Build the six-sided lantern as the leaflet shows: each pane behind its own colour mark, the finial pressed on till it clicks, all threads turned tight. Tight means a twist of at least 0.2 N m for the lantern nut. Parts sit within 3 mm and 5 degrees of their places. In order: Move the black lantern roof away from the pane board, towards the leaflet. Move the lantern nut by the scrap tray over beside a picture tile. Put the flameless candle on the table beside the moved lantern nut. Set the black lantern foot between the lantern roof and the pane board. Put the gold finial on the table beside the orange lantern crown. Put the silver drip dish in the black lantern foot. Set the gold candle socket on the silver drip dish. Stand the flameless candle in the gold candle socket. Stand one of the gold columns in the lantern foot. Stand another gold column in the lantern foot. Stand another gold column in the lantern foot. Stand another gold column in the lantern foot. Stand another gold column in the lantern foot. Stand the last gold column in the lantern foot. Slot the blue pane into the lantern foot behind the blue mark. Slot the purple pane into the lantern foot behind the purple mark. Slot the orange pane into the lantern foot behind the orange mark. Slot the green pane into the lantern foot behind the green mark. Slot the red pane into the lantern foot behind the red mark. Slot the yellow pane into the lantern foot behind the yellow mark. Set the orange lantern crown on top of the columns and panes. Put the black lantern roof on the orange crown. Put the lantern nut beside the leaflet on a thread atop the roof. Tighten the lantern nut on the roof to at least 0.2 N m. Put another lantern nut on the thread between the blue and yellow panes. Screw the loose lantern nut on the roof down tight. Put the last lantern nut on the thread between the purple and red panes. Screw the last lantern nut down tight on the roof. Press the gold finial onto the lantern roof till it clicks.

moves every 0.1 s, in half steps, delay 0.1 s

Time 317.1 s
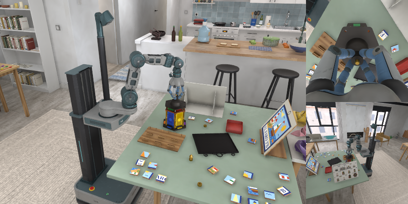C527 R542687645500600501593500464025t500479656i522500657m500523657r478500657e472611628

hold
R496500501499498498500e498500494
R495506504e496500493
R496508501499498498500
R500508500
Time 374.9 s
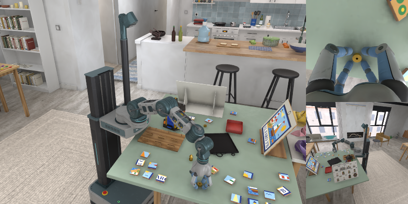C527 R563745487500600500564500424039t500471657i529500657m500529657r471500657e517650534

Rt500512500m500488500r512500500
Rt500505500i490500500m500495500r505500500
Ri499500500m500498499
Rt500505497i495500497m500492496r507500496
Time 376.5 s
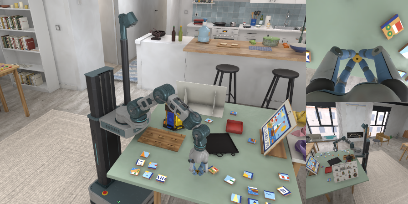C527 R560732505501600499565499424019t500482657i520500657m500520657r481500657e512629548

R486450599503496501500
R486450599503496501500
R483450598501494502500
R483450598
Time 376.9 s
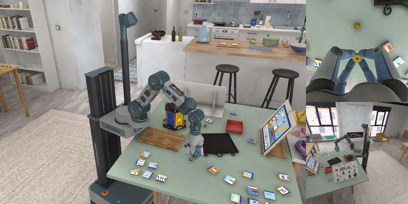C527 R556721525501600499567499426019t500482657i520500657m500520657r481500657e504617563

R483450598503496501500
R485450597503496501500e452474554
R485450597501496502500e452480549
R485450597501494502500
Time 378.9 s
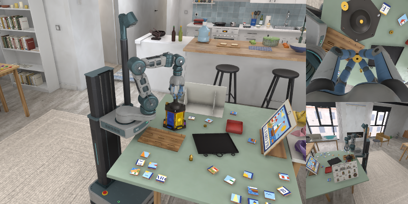C527 R540678625501600499577499437019t500482657i520500657m500520657r481500657e474611596

R498588508
R500578500
R500556500
R499528498
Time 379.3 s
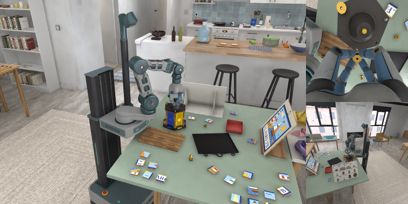C527 R540695627500600499578499437019t500482657i520500657m500520657r481500657e477611598

R499508498
hold
hold
hold
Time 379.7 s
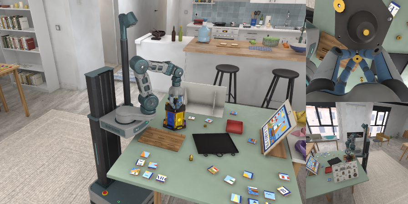C527 R539697627501600499577499437019t500482657i520500657m500520657r481500657e477611598

R500504500
R500508500
R500510500
R500510500
R500512500
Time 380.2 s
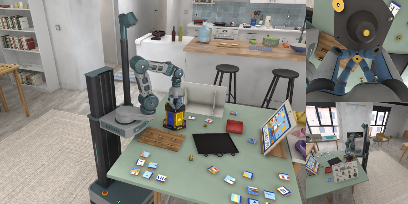C527 R539699627500600499577499437019t500482657i520500657m500520657r481500657e477610598

R500512500
R497510499
R499510498
R500510500
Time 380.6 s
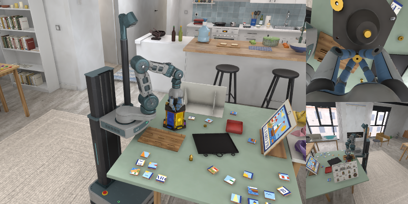C527 R539701627500600499578499437019t500482657i520500657m500520657r481500657e478610599

R500512500
R500512500
R500512500
R500510500
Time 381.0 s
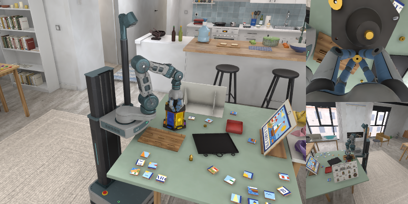C527 R539704627501600499578499437019t500482657i520500657m500520657r481500657e479610599

R500506500
R500500500
hold
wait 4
R500500500500522500500
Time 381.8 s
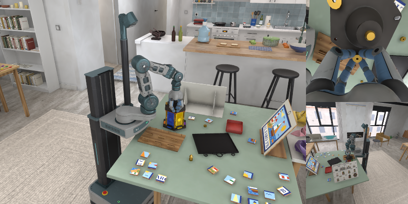C527 R539705627501600499577499437019t500482657i520500657m500520657r481500657e479610599

R500500500500546500500
R500500500500556500500
R500500500500552500500t500507496i490501495m499488494r510501495
R500500500500532500500t500502499i497500499m500496499r503500499
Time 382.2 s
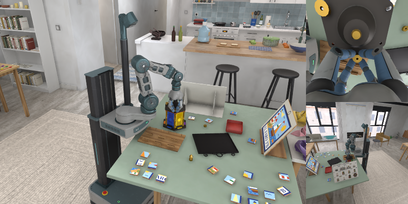C527 R539705627500600499554499416019t500482657i520500657m500520657r481500657e479610602

R500500500500512500500t500499500i501500500m500501500r499500500
Rt500497500i503500500m500503500r497500500
Rt500495500i505500500m500505500r495500500
Rt500493500i507500500m500506500r494500500
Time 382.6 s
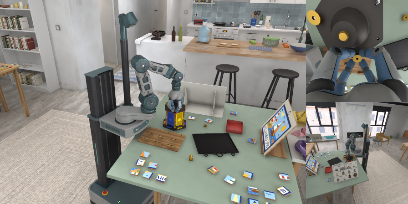C527 R539705627500600499545499411024t500479657i522500657m500522658r479500657e478610602

Rt500495500i503500500m500504500
Rt500498500
R500496500t500494500i505500500m500506500r494500500
R498482496t500483500i517500500m500517500r482500500
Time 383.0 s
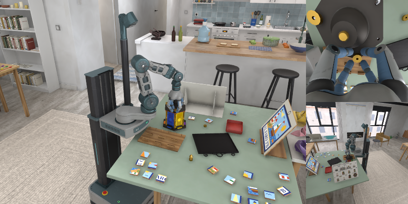C527 R539705627500600499545499411034t500473657i526500657m500527658r473500657e478610602

R493468492500498500500t500478500i522500501m500522500r478500500
R482470476500492500500
R469484460500484500500i510500500
R461494451500480500500
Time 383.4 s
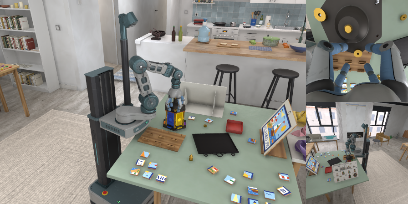C527 R537700623500600499549499413077t500451657i547500658m500548658r453500658e471612597

R461500451501480502500
R466510455501482502500e465512465
R472520461501484502500e486502446
R482528476500490500500e511490441
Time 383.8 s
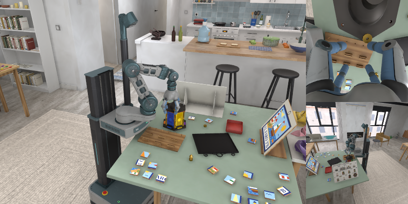C527 R529701613501600500561500421080t500450657i550500658m500550658r451500657e463615588

R493532492e530482458
R511520512e541480487
R522506522e543484504
R504500523e523494496
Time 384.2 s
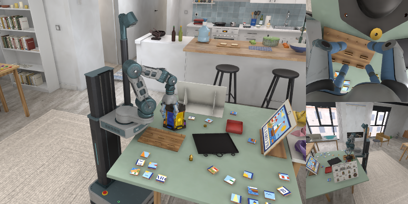C527 R529706613500600500563500423080t500450657i549500657m500550658r451500657e471611583

R481500524e502502483
R474500535i507500501e505502484
R479500541i510500502e513498490
R481500520i512500502e504500486
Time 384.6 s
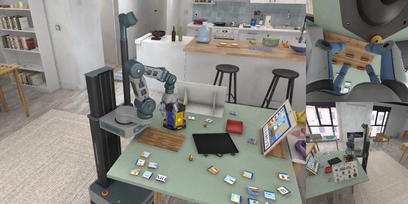C527 R526705618501600500563499422080t500450657i542500656m500550658r451500657e472611580

R480500488i513500502e489500476
R500500459i510500501e491496484
R529500450i501500500e504490500
R542500477i497500499e524490514
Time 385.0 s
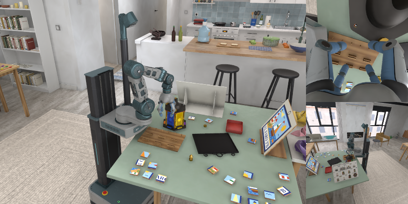C527 R524706614501600500563500423080t500450657i553500658m500550658r451500657e471610577

R534500508i496500499e531494519
R506500524e516500509
R481500527
R472498536i505500501
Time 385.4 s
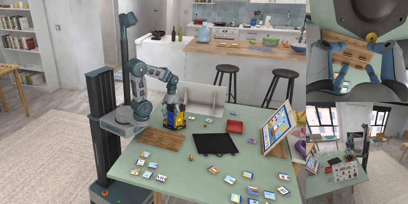C527 R529706614500600500562500422080t500450657i543500656m500550658r451500657e474609579

R477500540i509500502
R478502519i511500502
R477502488i513500502
R500500459i510500501
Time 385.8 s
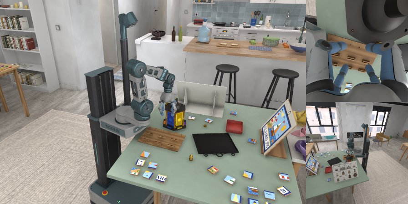C527 R524706619501600500563500422080t500450657i548500657m500550658r451500657e472610576

R530500451i501500500e503494501
R543500479i497500500
R532500508
R505500525i497500500
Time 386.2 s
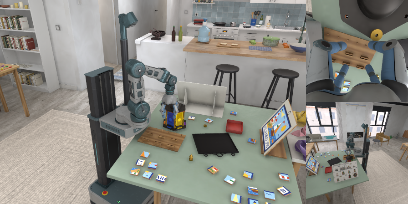C527 R529706612500600501563500423080t500450657i552500658m500550658r451500657e475609578

R479500528
R470500537i505500501
R479500541i508500501
R480502518i511500501
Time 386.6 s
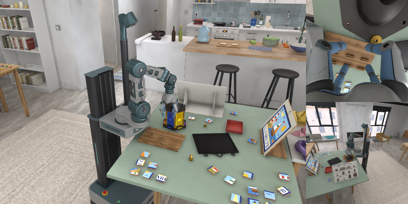C527 R526705618501600500563500422080t500450657i541500656m500550658r451500657e475609578

R477502488i513500501
R498500460i510500501
R530500451i501500500
R542500477i497500500
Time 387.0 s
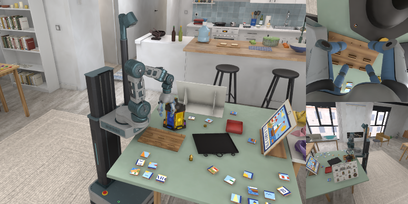C527 R525706614501600500563500423080t500450657i553500658m500550658r451500657e472609576

R534500508
R505500525
R478500526
R470500537
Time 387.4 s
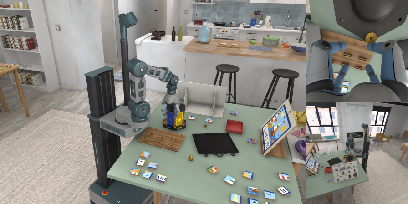C527 R529706614500600500562500422080t500450657i544500657m500550658r451500657e474609578

R478500542i508500501
R479502521i510500502
R479502487i512500502
R500500459
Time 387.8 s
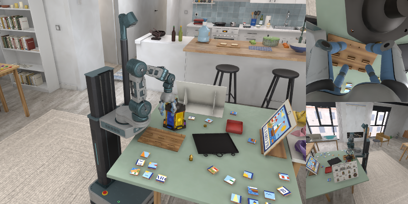C527 R524706619501600500563500423080t500450657i549500658m500550658r451500657e473609576

R528500452i501500500
R542500477i497500499
R534500508498500501500
R505500525
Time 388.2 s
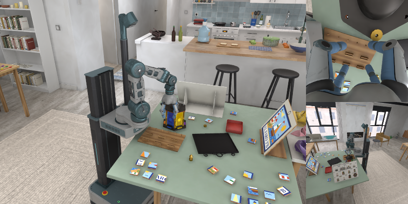C527 R529706613500600501563500423080t500450657i551500658m500550658r451500657e475609578

R478500526
R469500535i505500501
R477500540i508500502
R479502521i510500502
